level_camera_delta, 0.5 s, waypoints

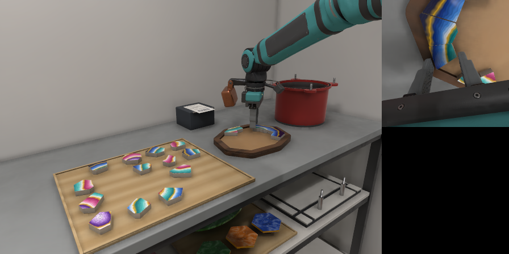R 217 319 928, 0 100 1, -36 1 -93, 42. Camera 359, -1 33 94, 100 4 0

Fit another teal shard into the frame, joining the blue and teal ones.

R357476389500520500510
